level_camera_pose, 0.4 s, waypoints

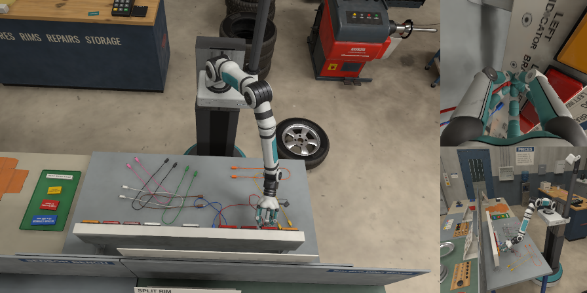R 264 1375 443, -14 53 -84, -64 -69 -33, 5, tips 0 -16 145, 6 -6 142, 5 4 141, -5 8 142, -15 3 144. Base. Camera 2393, 3 84 54, 100 -4 0
R566844361486553416436431467005t500500500i500500500m500500500r500500500l500500500 B500500500

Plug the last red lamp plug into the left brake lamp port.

R566845361487550414436430469000t500517490i485509488m490489490r510485488l524497486
